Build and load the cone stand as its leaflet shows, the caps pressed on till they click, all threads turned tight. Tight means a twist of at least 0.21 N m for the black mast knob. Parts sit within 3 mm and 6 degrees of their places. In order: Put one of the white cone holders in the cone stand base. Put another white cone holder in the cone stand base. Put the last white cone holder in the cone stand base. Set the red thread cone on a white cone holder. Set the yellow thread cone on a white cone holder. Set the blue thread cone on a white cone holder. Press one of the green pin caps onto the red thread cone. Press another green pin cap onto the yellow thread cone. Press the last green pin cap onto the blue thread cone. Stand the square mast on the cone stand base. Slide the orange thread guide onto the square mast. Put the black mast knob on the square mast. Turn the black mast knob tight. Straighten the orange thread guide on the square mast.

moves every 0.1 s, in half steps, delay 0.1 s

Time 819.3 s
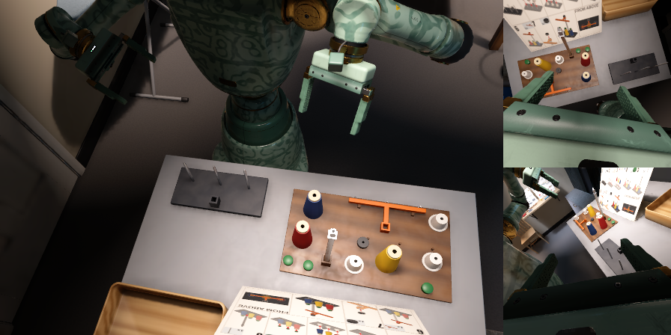C560 R417664403580540456445524420110e346693471 L520664367476585453420510559110e590659411

hold
R499494502e497492503 L499494502
R501484503e491474509 L501484503e501486503
R501470503e491454516 L501470503e502472505
R503458503e493440516 L503458503e505456509
R503448503e494434515 L501448503e506440511
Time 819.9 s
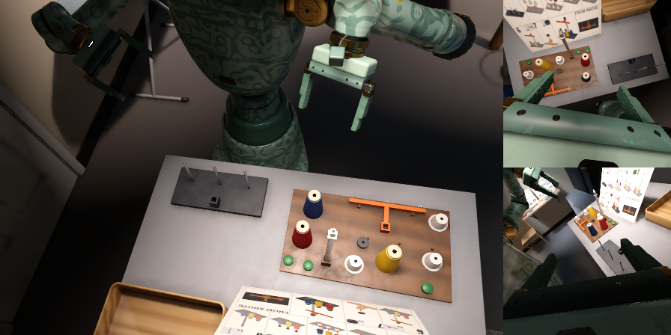C560 R417660403580540456445524420110e345688473 L520659368476585453420510559110e590655412

R501444503499500502500e493432510 L501444503e505432513
R499448502e498438510 L500448500e505438513
R500452500e500444511 L500452500e505442513
R500456500e501446512 L500454500e506444511
R500456500e500446511 L499456502e504446511
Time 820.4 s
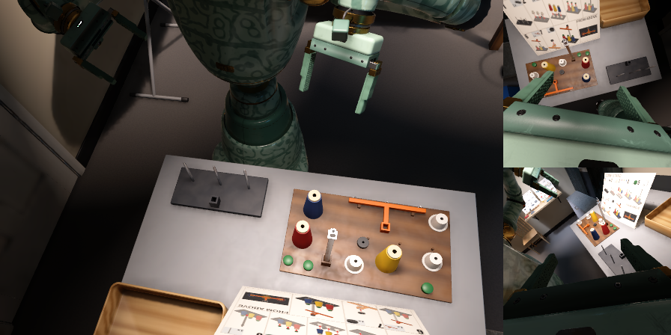C560 R417646404580540456444523420110e344671476 L521646368476585453420510559110e591639415

R499458502e500448511 L500456500e504448511
R500456500e500448509 L500454500e505444513
R500454500e500446509 L500454500e505440513
R500454500e499446506 L500454500e504440511
R500460500e499452506 L500458500e504446511
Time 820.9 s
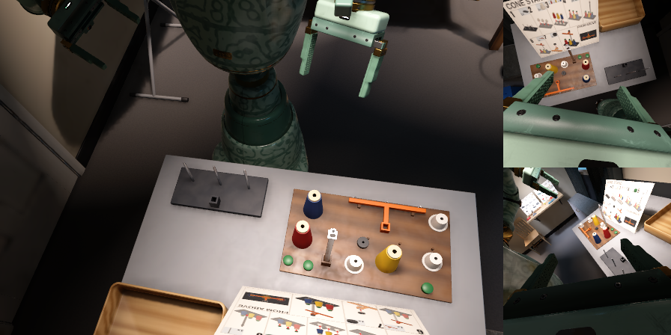C560 R417635404580540456444523420110e344657478 L521635368476585453420510559110e592623418

R500462500e499454506 L498462499e504448511
R500466500e500456509 L500466500e504452511
R500474500501500498500e501458513 L500476500e504464506
Re500474511 L500486500
hold
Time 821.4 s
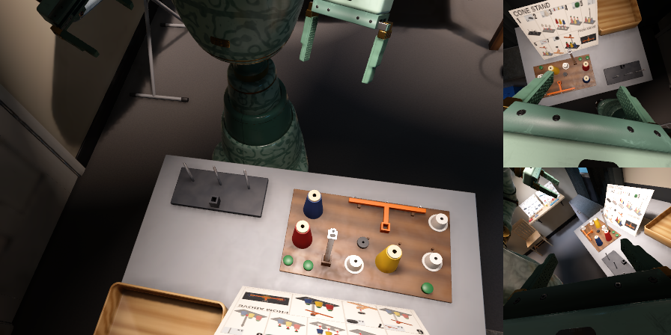C560 R417626404580540456444524420110e344645480 L520626368476585453420510560110e593610420

hold
hold
hold
hold
B498504494
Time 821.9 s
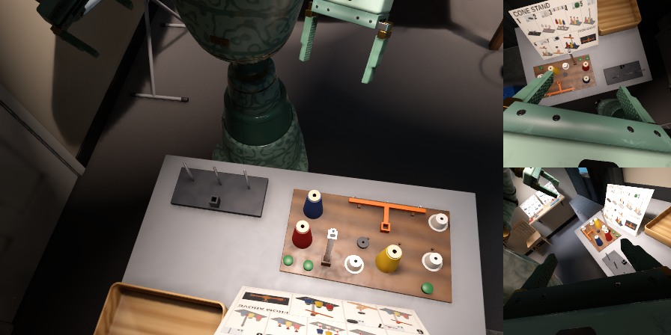C560 R417627403580540456444524420110e344644481 L520626367476585453420510560110e593610420

B495512483
B492521471
B490528461
B488533453
B487537448
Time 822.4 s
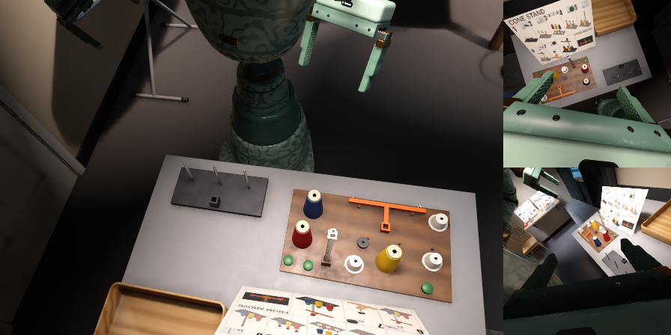C560 R419627408576540449437524426110e352644490 L519626363472585456426510567110e596610411

B487537448
L500500500 B488535451
B489530458
B491523468
B495514481
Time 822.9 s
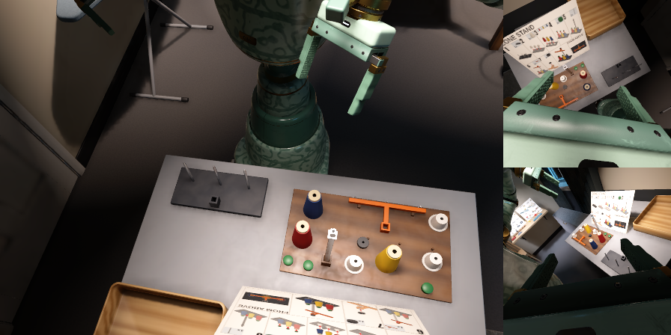C560 R425627416566540437426524437110e373644509 L516627355465585461438510578110e599610388

R495500502
hold
hold
hold
hold
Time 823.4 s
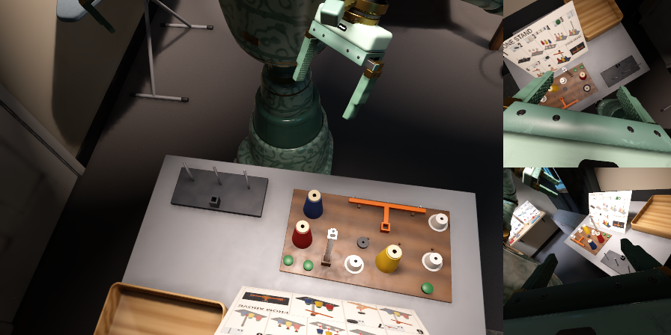C560 R425627417565540435424524439110e377644512 L514626354464585462440510580110e600610384

hold
hold
hold
hold
hold
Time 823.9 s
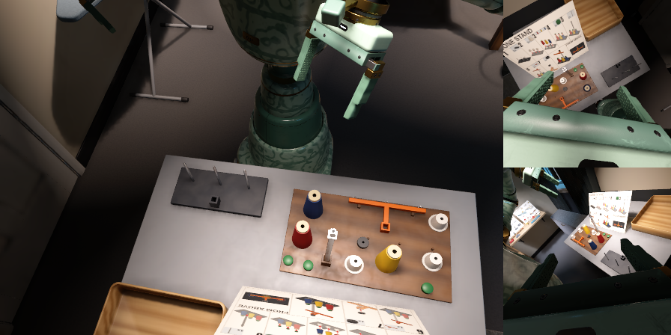C560 R425627417565540435424524439110e377644512 L515626354464585462440510579110e600610384

L508510497500496500500
L513524490500494500494
L525548483502488501500
L538568473502480501489
L550586467502474501500
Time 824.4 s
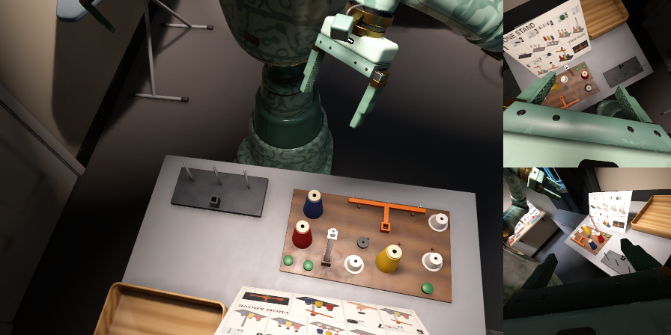C560 R425627417565540435424524439110e377644512 L518633351465585460435509576099e596625380

L555592465503472499494
L557594466503472499500
L557594466501472498495e494594558
L560594468501470498500
L566592470503470499492
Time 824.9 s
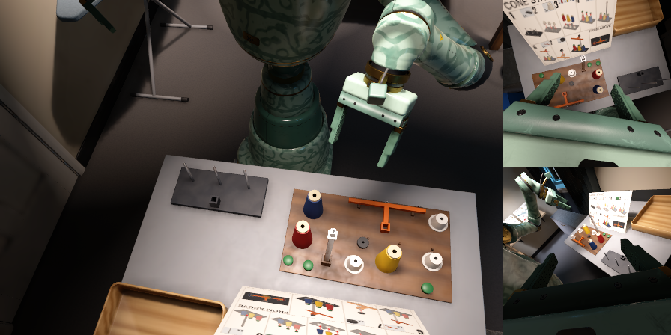C560 R425627417565540435424524439110e377644512 L532656342475585454419507558088e592657390

L570588474502472501500e467588570
L576586477502472501491e458582571
L581582481500470500500e450574568
L585580485502470501491e448564562
L587580492503470499500e452552560
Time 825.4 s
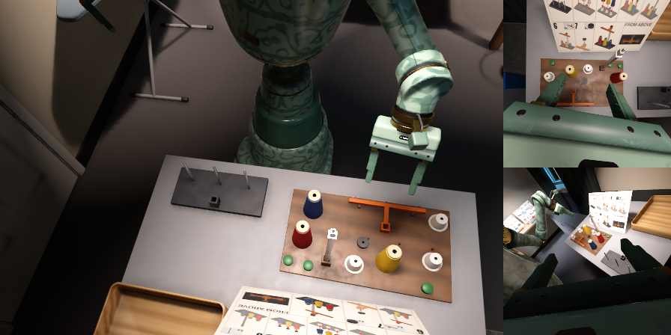C560 R425627417565540435424524439110e377644512 L551678335485586451407504536062e583678408

L585580496503472499497e458542556
L582584503500470500500
L577586508500470500500
L573588513500470500500e479520556
L568592515500472500500e481518553
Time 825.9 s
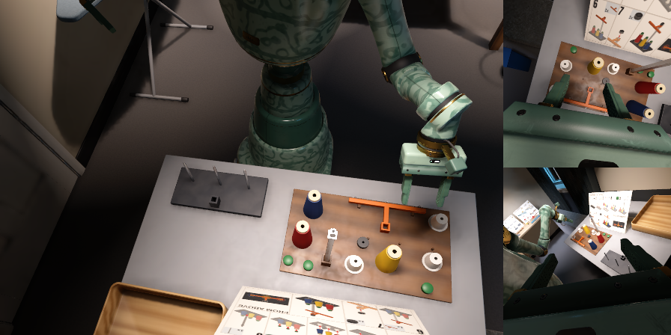C560 R425627417565540435424524439110e377644512 L572699335497586450401503511059e574688422

L564594519499472502500e482514551
L565594522499472502497e486510546
L565594522500472500500e493504541
L563594521500472500500e515496535
L553592519500474500500e516494529
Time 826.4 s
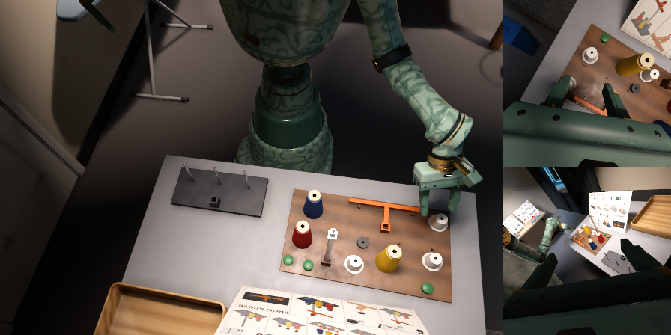C560 R425627417565540435424524439110e377644512 L589723339508586450401501486056e570691434

L543584517500478500500e516494518
L526564511500486500500e518492513
L513540506500492500500e515494506
L504520502
hold
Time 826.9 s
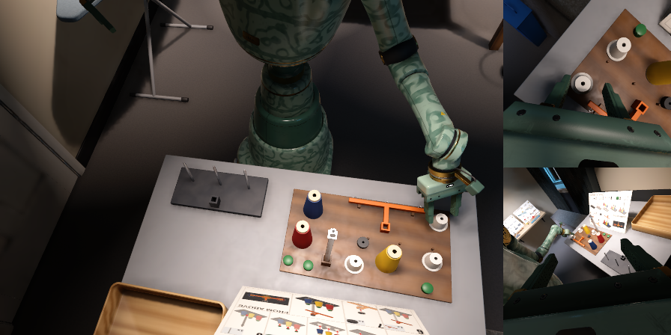C560 R425627417565540435424524439110e377644512 L596739341514587452404500473056e575690438

hold
hold
L504506502
L505514502
L508524501e514494502
L508530501e526488501
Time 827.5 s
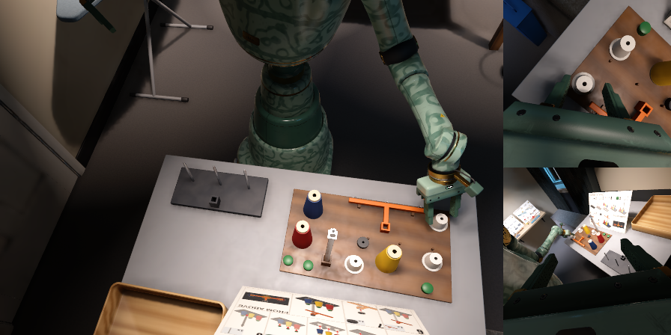C560 R425627417565540435424524439110e377644512 L597742341514587452404500473056e575690438

L508526501
L504518502
L500508500
hold
hold
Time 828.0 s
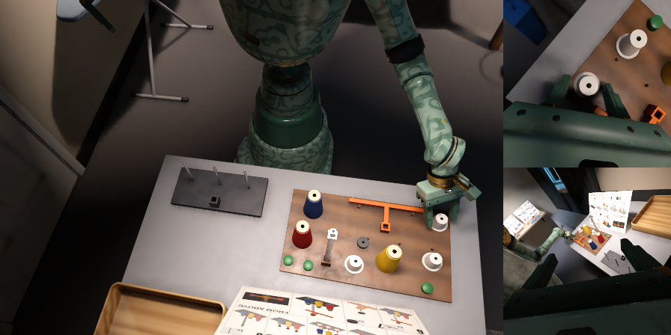C560 R425627417565540435424524439110e377644512 L598747341514587452404500473056e578688438

L499500502500500500460
L499500502500500500460
L500500500500500500460
L500500500500500500490
L500500500500500500490
L502500501500500500490
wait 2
L500500500
